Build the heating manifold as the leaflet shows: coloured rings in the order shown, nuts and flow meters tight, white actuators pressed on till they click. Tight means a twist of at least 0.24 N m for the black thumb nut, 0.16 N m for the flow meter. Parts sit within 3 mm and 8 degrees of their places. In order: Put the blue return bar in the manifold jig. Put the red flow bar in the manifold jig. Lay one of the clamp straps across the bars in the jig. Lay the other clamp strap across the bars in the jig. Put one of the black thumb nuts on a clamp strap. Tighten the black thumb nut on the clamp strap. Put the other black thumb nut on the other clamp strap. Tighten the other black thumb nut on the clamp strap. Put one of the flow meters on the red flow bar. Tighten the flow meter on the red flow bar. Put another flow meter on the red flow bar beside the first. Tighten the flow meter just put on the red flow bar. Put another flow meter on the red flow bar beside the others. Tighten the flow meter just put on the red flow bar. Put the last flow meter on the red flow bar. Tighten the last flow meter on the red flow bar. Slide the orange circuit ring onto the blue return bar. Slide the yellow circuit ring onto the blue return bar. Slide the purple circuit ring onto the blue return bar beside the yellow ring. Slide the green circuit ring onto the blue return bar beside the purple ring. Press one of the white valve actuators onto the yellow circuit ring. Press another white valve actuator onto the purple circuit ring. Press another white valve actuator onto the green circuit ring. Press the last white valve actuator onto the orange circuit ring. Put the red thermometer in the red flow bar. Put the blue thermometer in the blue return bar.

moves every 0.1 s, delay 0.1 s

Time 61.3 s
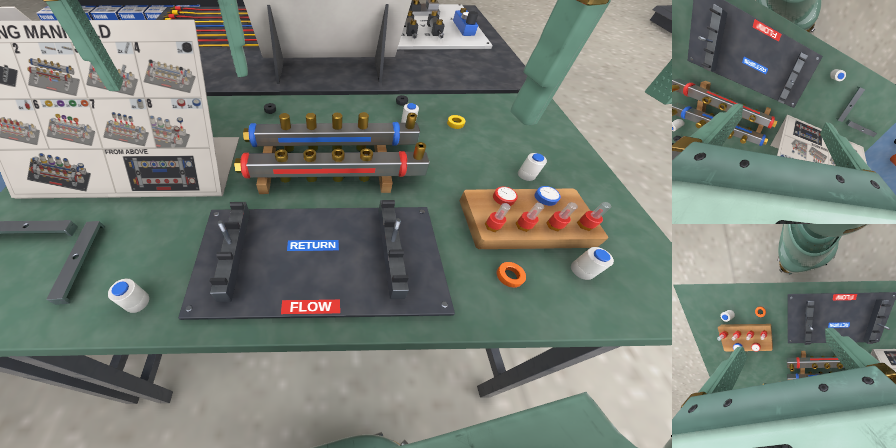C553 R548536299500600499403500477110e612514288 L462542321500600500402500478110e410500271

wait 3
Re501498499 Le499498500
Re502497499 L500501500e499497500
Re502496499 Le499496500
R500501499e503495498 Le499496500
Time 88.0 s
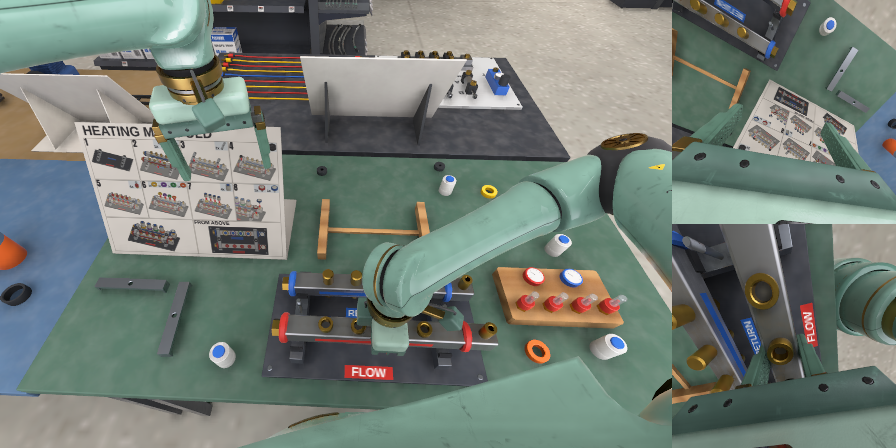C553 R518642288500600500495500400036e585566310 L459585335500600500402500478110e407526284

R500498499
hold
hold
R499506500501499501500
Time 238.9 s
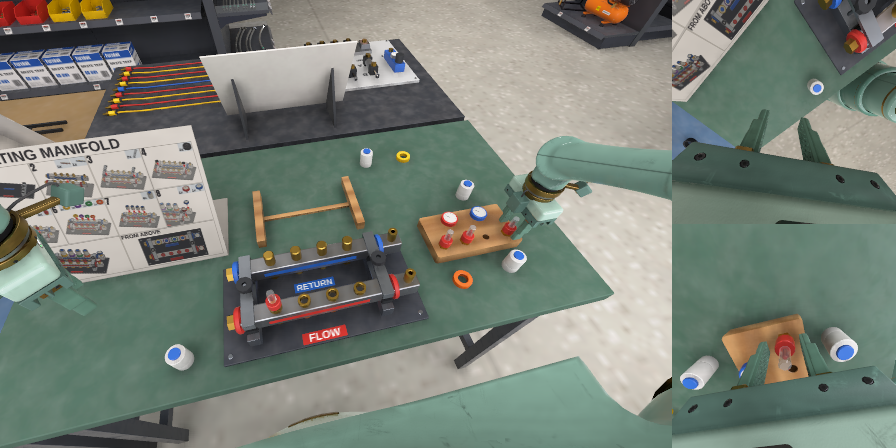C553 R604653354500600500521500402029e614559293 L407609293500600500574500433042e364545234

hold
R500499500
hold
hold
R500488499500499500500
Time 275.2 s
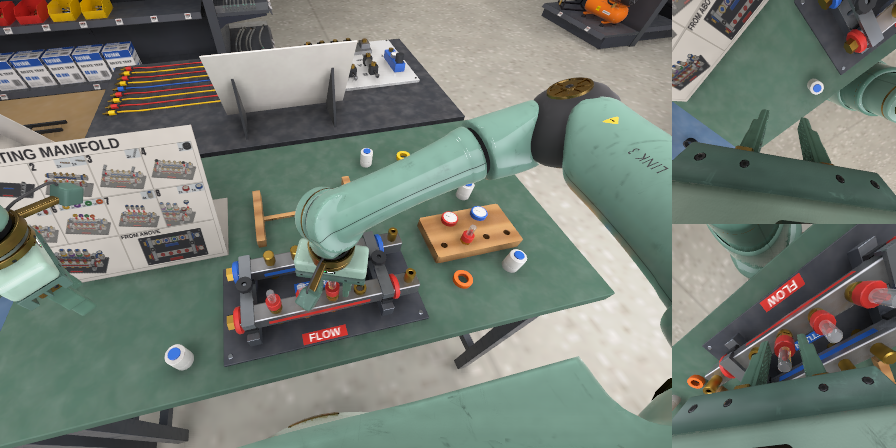C553 R497637307501600501400500505038e564554318 L407609293500600500574500433042e365545234

R500499500500445499500
R500499500499444499500
R501500500499445499500
R501500500500445499500
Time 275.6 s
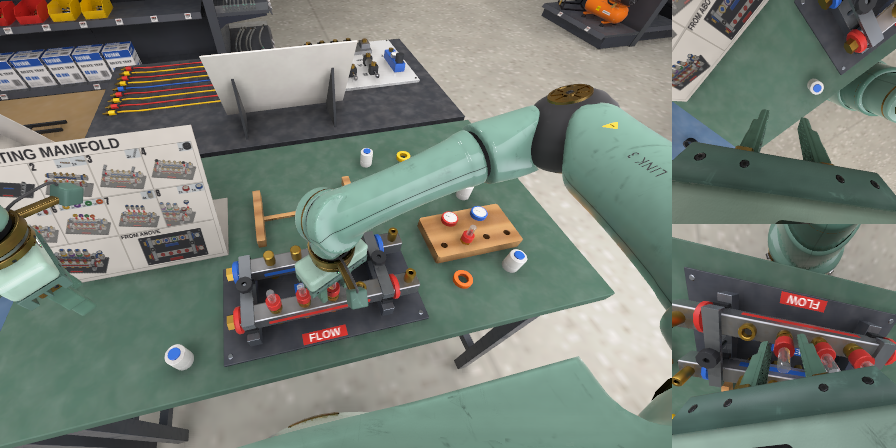C553 R497637307501600501428501430038e565556318 L407609293500600500574500433042e365545234

R500500499500445500500
R500500499500445500500
R500500500500445499500
R500500500500445499500
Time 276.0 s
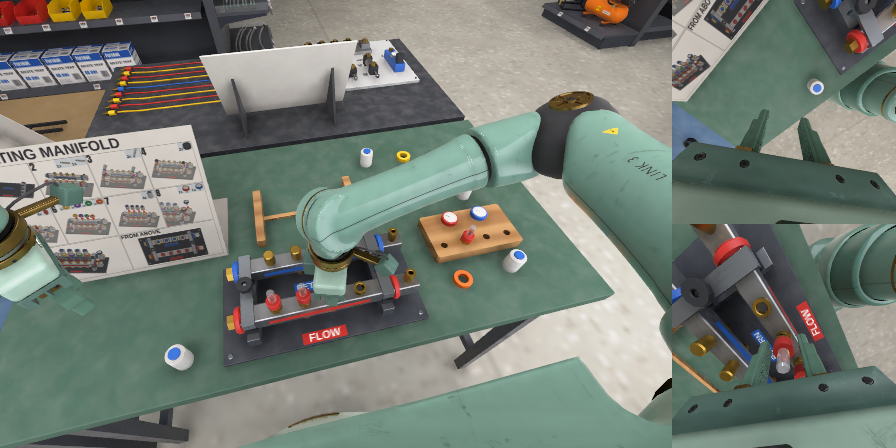C553 R497637307500600501502501400038e566558317 L407609293500600500574500433042e365545234

R500500500500445499500
R500499500500445499500
R500499500500445499500
R500500499499446500500
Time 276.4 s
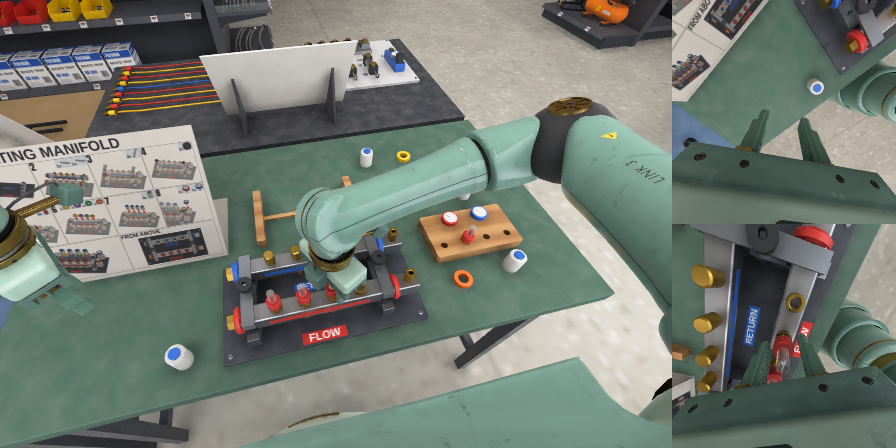C553 R497637307501600501575500434038e566559317 L407609293500600500574500433042e364545234

R500500499499446500500
R501500500500445499500
R501500500500445499500
R500499500500446500500
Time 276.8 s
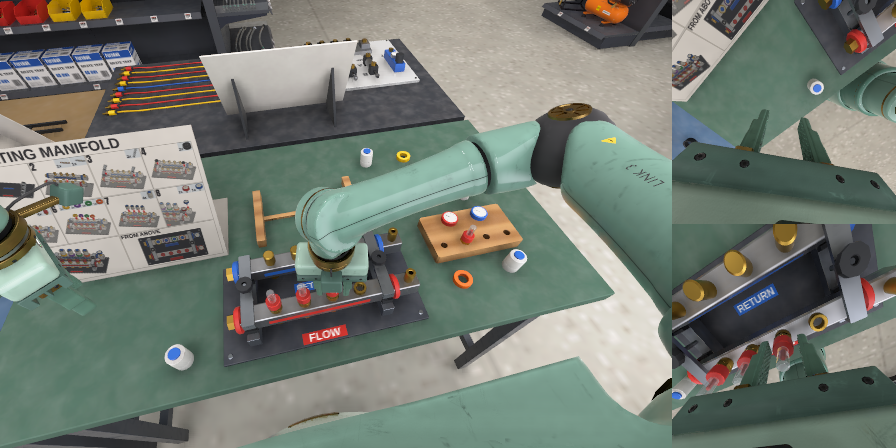C553 R497637307501600501600499509038e567561317 L407609293500600500574500433042e364545234

R500499500500445500500
R500500500500445499500
R500500500500445499500
R500500499499445499500
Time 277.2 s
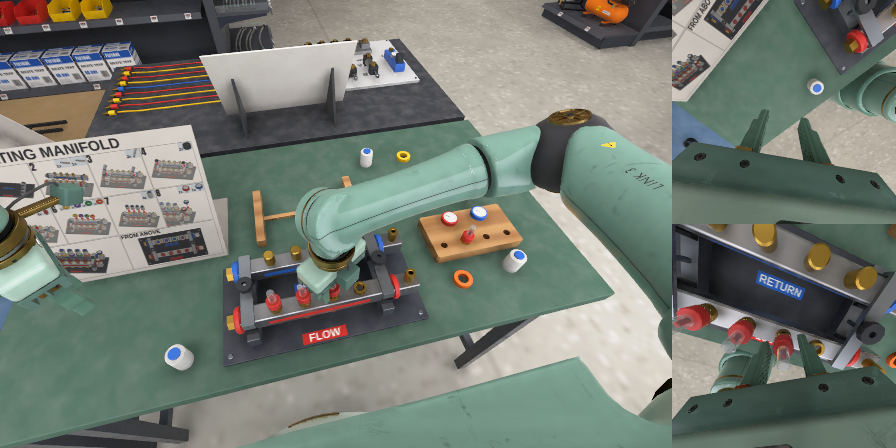C553 R497637307501600501561499579038e567562316 L407609293500600500574500433042e364545234

R500500499499445500500
R500500500500445500500
R501499500500449500500
R500499500499468500500
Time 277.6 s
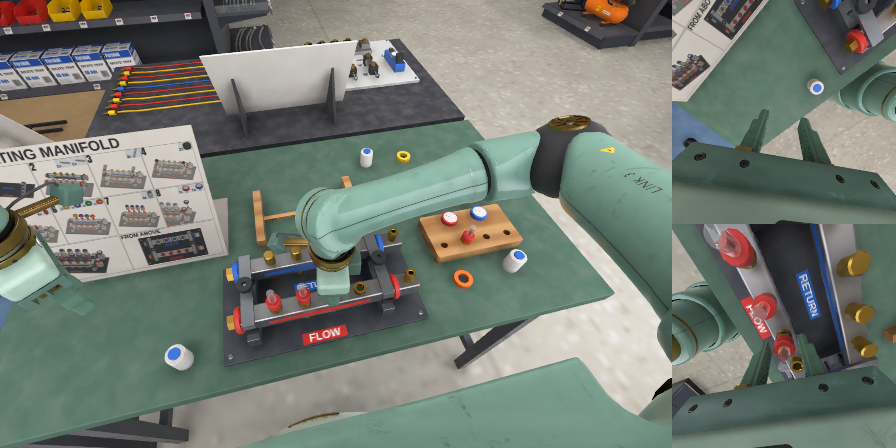C553 R497637307500600501484499599038e568564316 L407609293500600500574500433042e364545234

R500499500499489500462
R500499499500500500500
R500500499500507500500
R500500499500525500500
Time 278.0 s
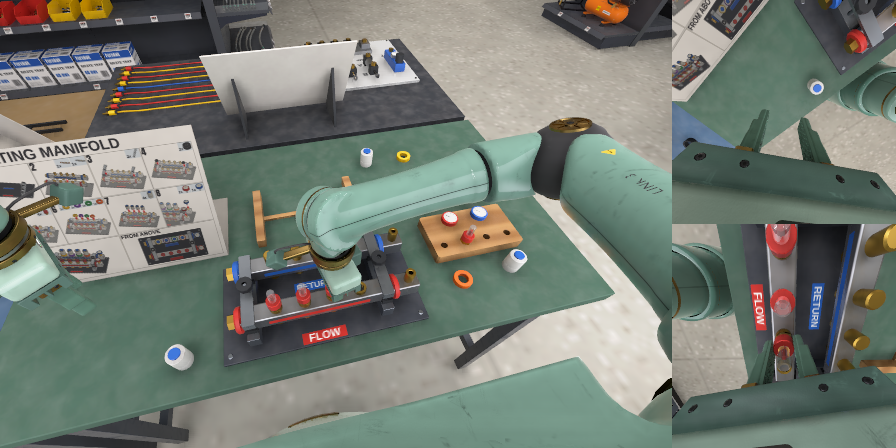C553 R497637307500600500458500591026e568564315 L407609293500600500574500433042e365545234

R500500499500544500500
R500500499500554500500
R500500499500556500500e500500500
R500500500501555501500
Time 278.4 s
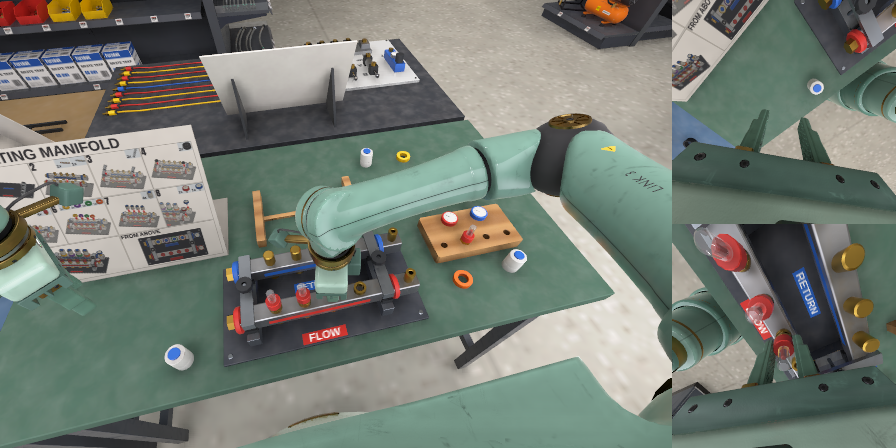C553 R497637307500600500512500599026e568563316 L407609293500600500574500433042e364545234

R500500500501555500500
R500500500500555500500
R500500500501556500500
R500500500501555500500
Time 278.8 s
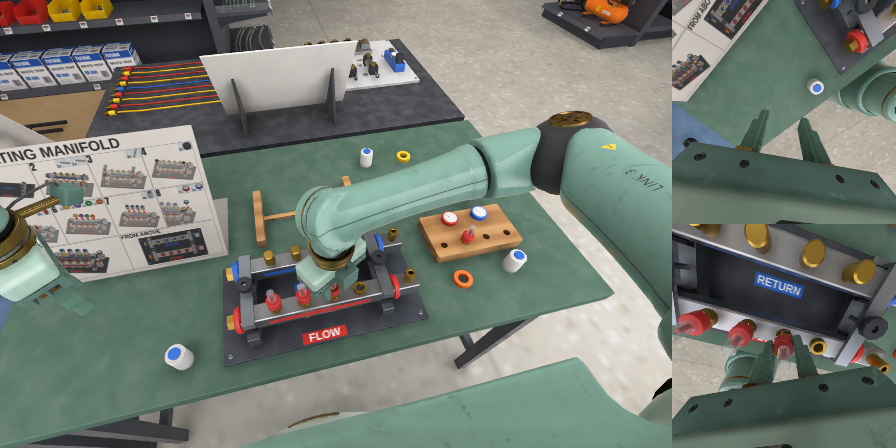C553 R497637307500600499581500559026e567562316 L407609293500600500574500433042e364545234

R501500500501555500500
R501500500501556500500
R501500500501556500500
R501500500501554500500
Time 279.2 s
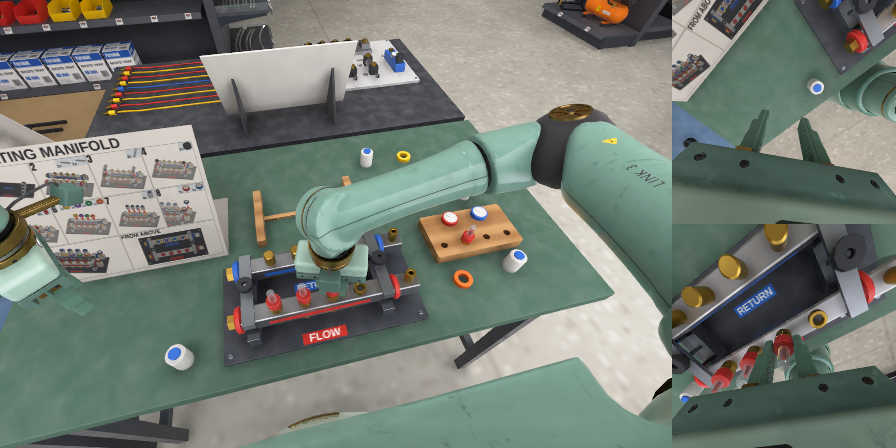C553 R497637307500600499598500481026e567560317 L407609293500600500574500433042e365545234

R501500500501554500500
R502500500501555500500
R502500500501555500500
R502500500501555499500
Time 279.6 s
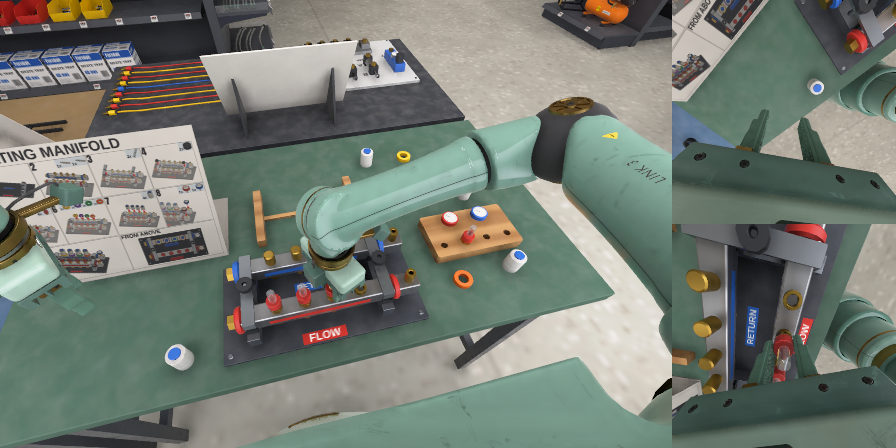C553 R497637307500600499553500415026e567559317 L407609293500600500574500433042e365545234

R502500500501555499500
R502500500501555500500
R502500499500555499500
R502500499500555499500
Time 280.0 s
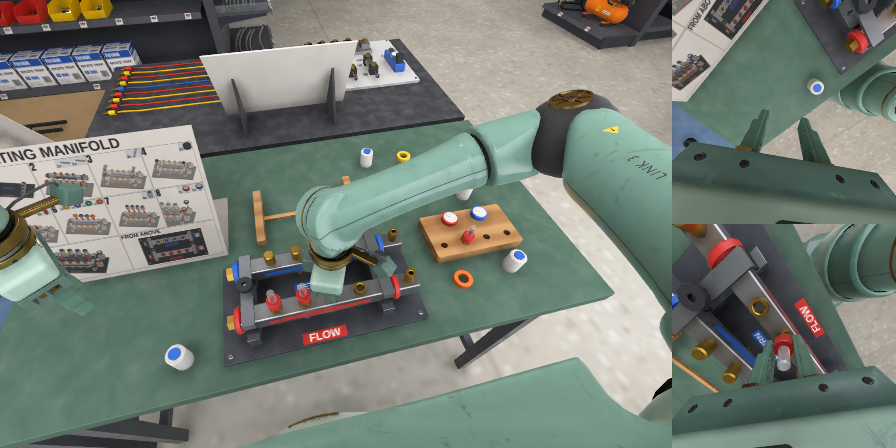C553 R497637307499600500475500403026e566557318 L407609293500600500574500433042e365545234

R502500499500555500500
R502500499500556499500
R502500498500555499500
R502500498500555500500
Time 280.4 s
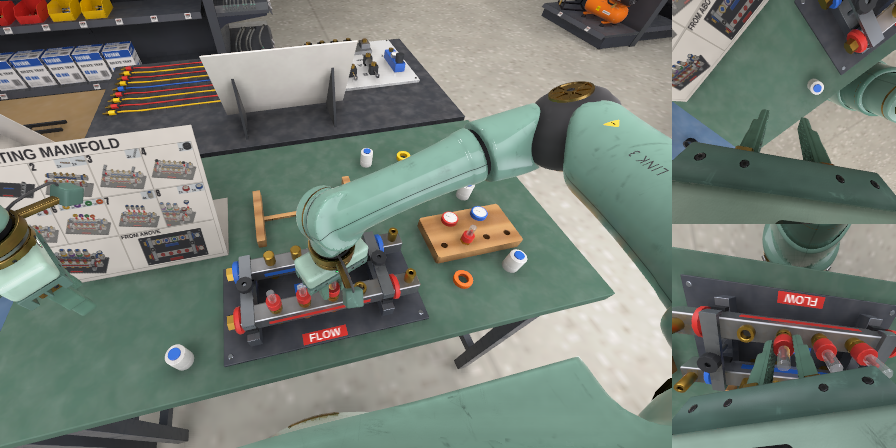C553 R497637308500600500412500453026e565555318 L407609293500600500574500433042e365545234

R502500498500555500500
R501500498500555499500
R501500498500551500500 L501499499
R501500498500532500500
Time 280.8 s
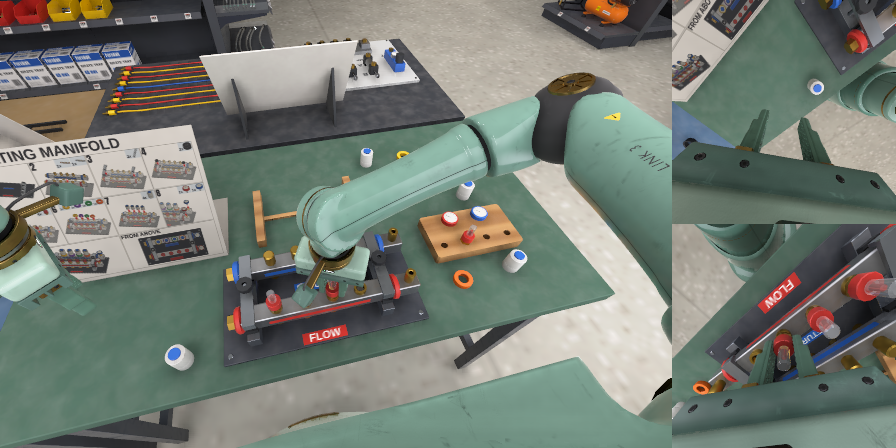C553 R497637308500600500405500533026e564553319 L407609293500600500574500433042e365545234

hold
hold
hold
R501500498500498500514
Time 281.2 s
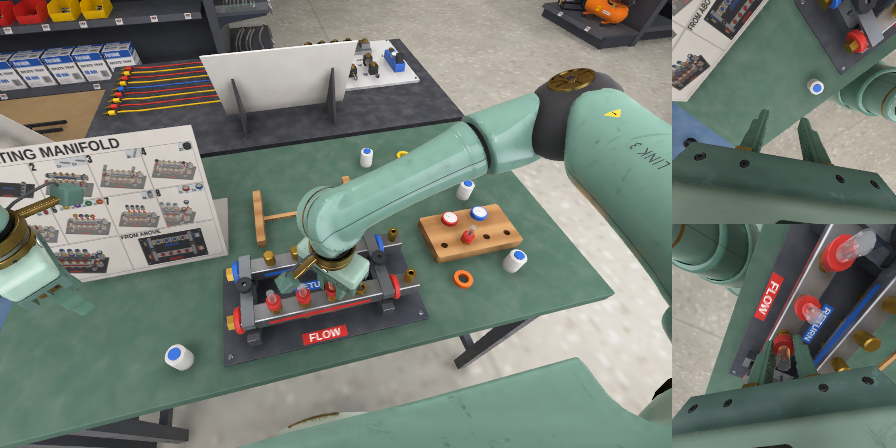C553 R497637308500600500419500558026e564552319 L407609293500600500574500433042e365545234

R501500498500493500512e501504499
R500499499500475500500
R500499500500456499500
R500500500500447499500
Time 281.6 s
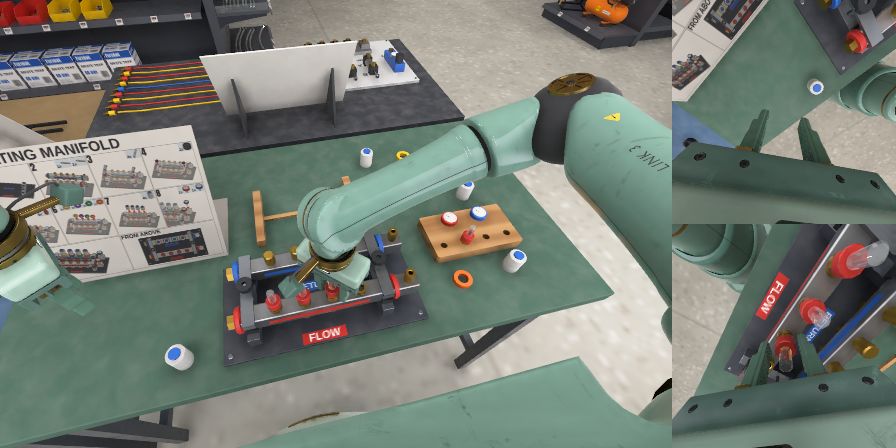C553 R497637307500600500410500544038e564553319 L407609293500600500574500433042e364545234

R499500500500445500500
R500500500500444500500
R501500500500445500500
R501500500500445500500
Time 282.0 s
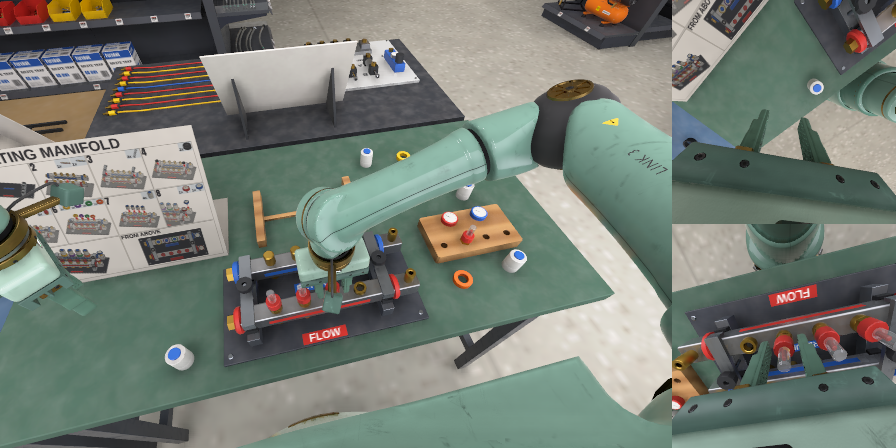C553 R497637307500600500406500465038e565555318 L407609293500600500574500433042e365545234

R500499499500445500500
R500499499500444499500
R500500500500445499500
R500500500500445500500
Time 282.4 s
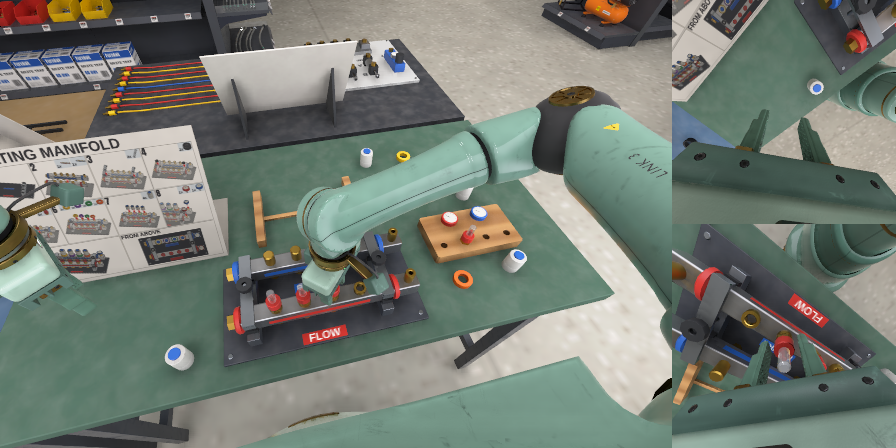C553 R497637307500600500461500408038e565556318 L407609293500600500574500433042e364545234

R500500500500445500500
R500499500500444500500
R500500499500445500500
R500500499500446500500
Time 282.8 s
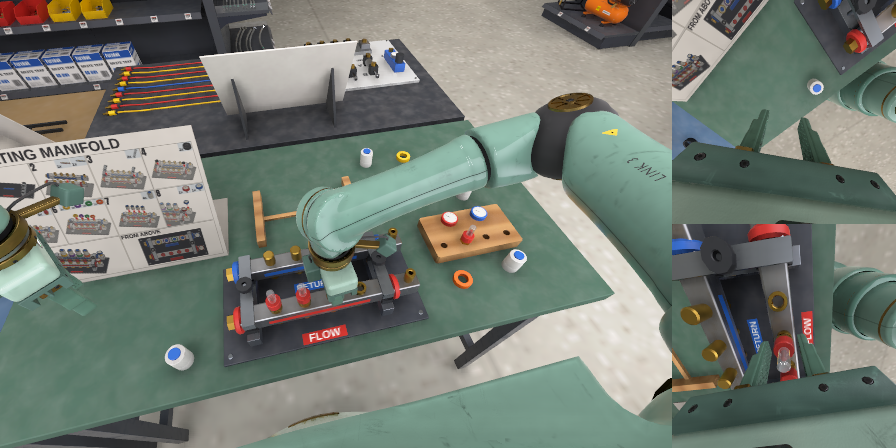C553 R497637307500600500541500409038e566558317 L407609293500600500574500433042e364545234

R500500500500445500500
R500499500500445500500
R500499500500445500500
R501500500500445500500
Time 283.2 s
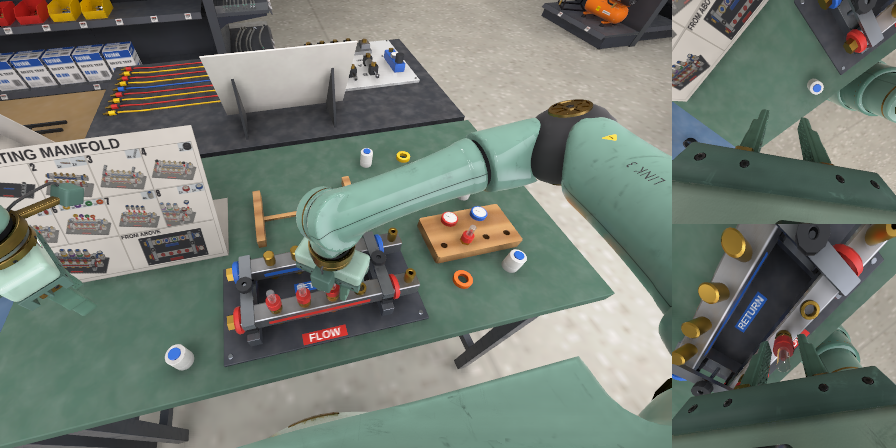C553 R497637307500600500595500468038e567560317 L407609293500600500574500433042e365545234

R501500500500445500500
R500500499501446500500
R500500499501445500500e502507498
R500500500500444500500
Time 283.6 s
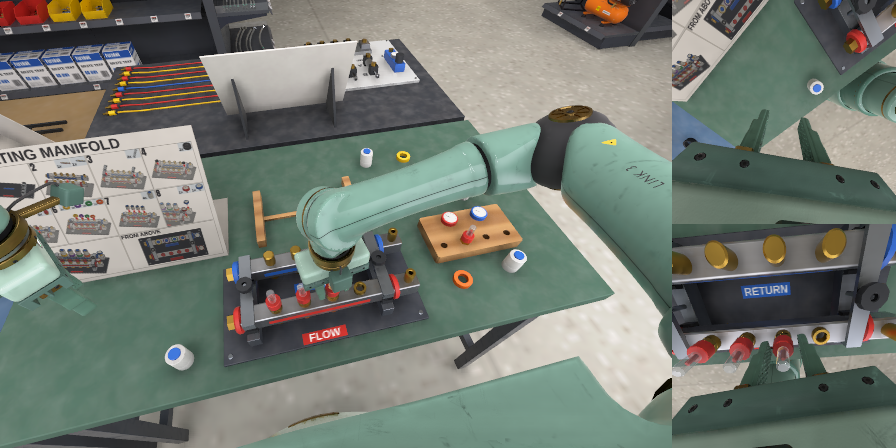C553 R497637307500600500589500546038e567561316 L407609293500600500574500433042e364545234

R501499500500445499500
R500499500500445500500
R500500499500445500500
R500500500500445500500
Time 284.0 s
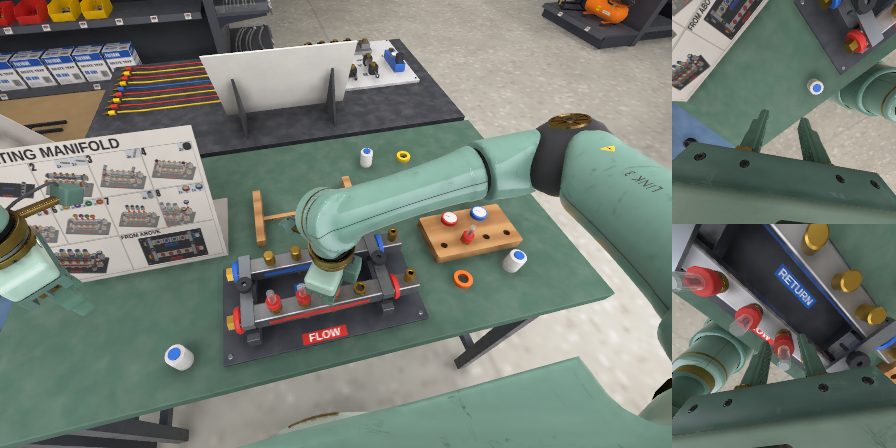C553 R497637307500600500526500597038e568563316 L407609293500600500574500433042e365545234

R500500500500449500500
R500500500500469500500
R500499499500488500462
R500499499500500500500
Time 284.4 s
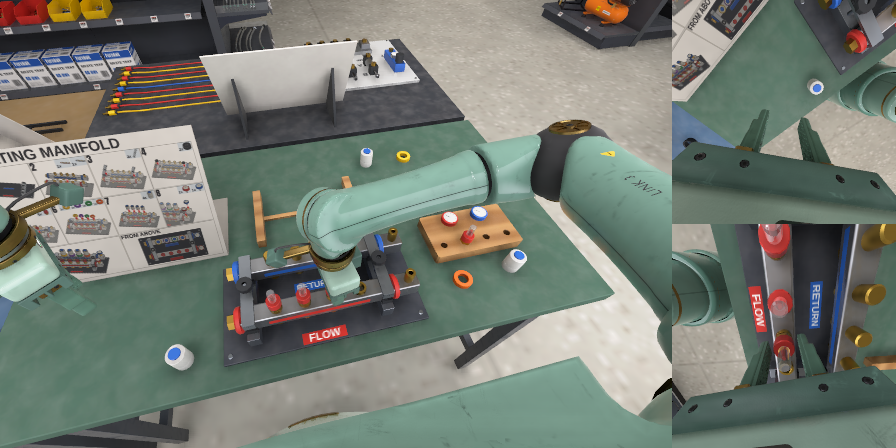C553 R497637307500600500460500592038e568565315 L407609293500600500574500433042e364545234

R500500500500507500500
R500500499500525500500
R500500499500544500500
R500500499500554500500
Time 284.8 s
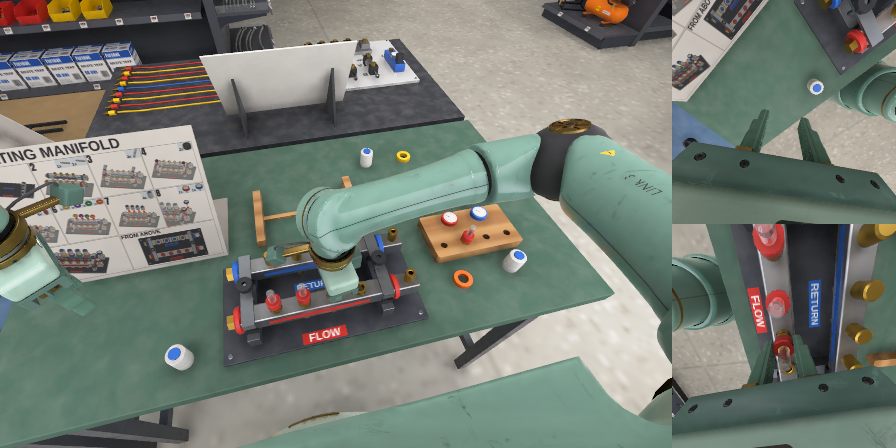C553 R497637307500600500474500596026e568564316 L407609293500600500574500433042e364545234

R500500499500555500500
R500500499500555500500
R500500500500555501500
R501500500500555501500
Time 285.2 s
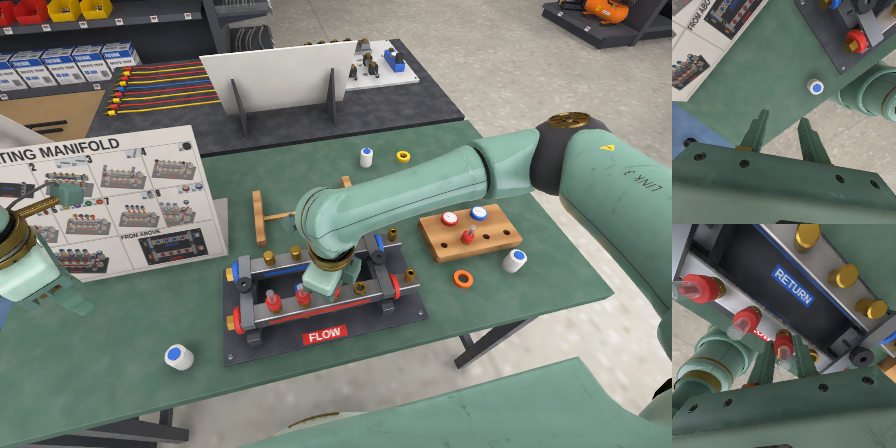C553 R497637307501600500552500586026e567562316 L407609293500600500574500433042e364545234

R501500500500556500500
R501500500500555500500
R501500500501555500500
R501500500501555500500
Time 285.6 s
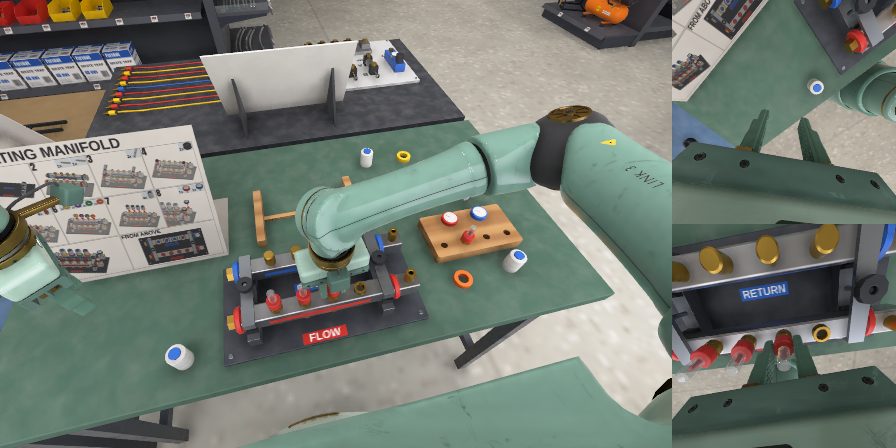C553 R497637307500600500598500520026e567561317 L407609293500600500574500433042e365545234

R501500500501555500500
R501500500501554500500
R501500500501555500500
R501500500501555500500e500500500
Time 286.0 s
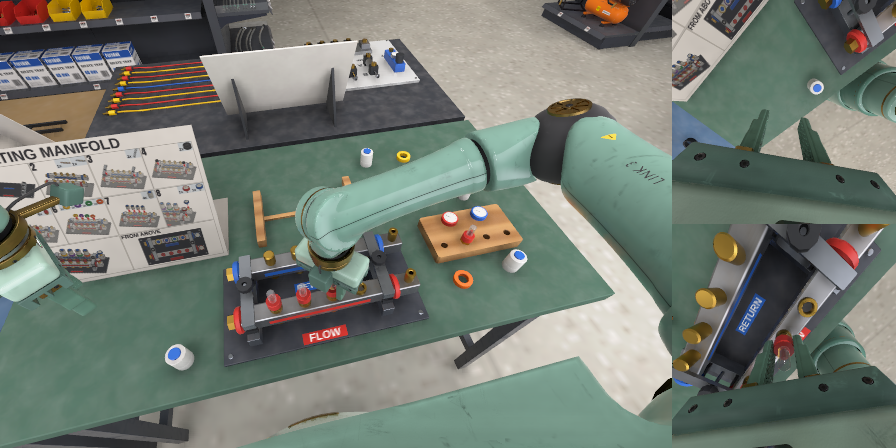C553 R497637307500600499582499443026e566559317 L407609293500600500574500433042e365545234

R501500500501555500500
R502500500501555500500
R502500500501555500500
R502500499501555500500
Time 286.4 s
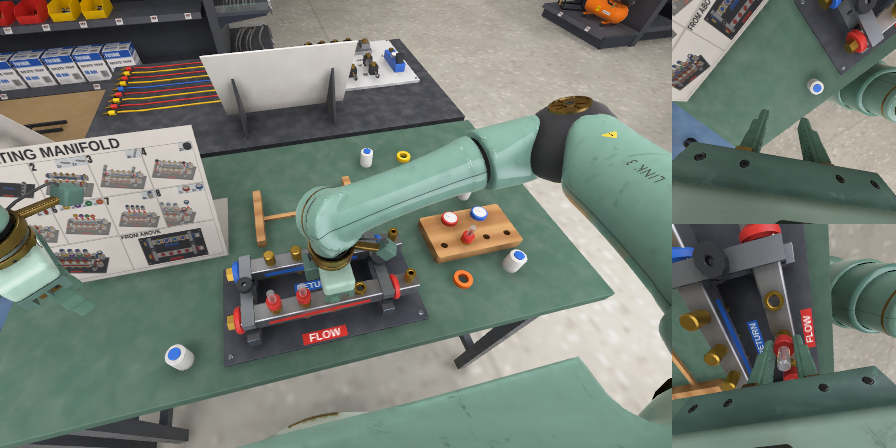C553 R497637307500600499514499401026e566558317 L407609293500600500574500433042e365545234

R502500499501556499500
R502500499501555499500
R502500499501555499500
R502500499500555499500
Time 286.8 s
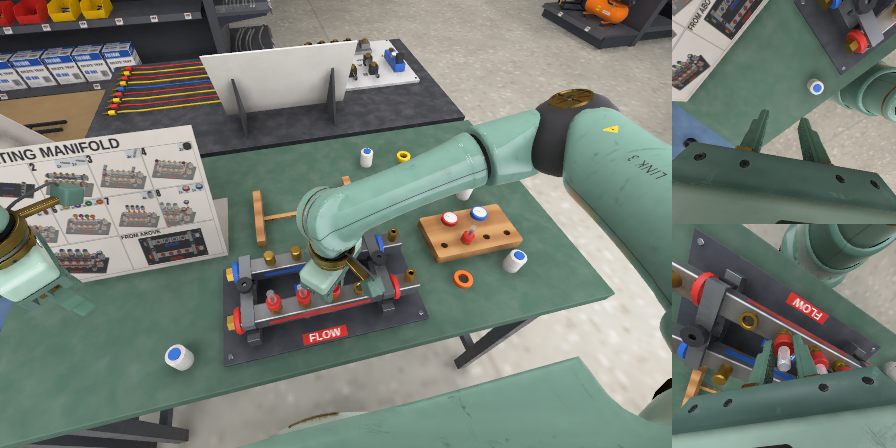C553 R497638307499600500437499422026e566557318 L407609293500600500574500433042e365545234

R502500499500555499500
R502500499500556499500
R501500499500556499500
R501500499500555499500
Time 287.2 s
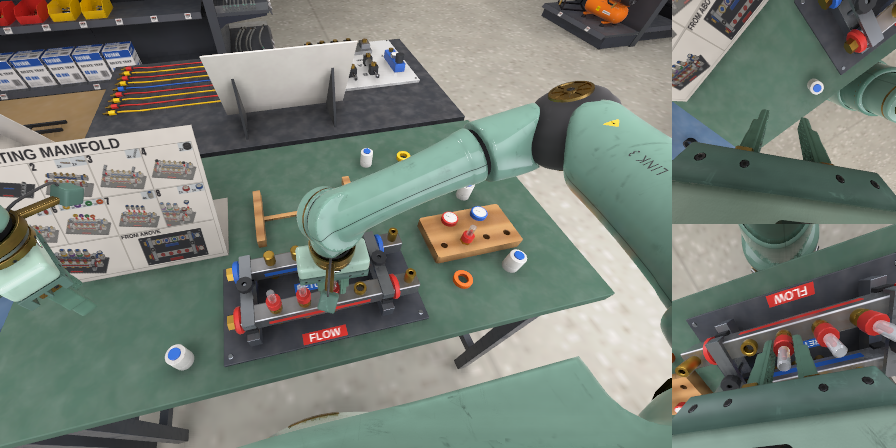C553 R497638308499600500400499493026e565555318 L407609293500600500574500433042e365545234

R501500499500551499500
R501500499500532499500
R501500499500512499500
hold
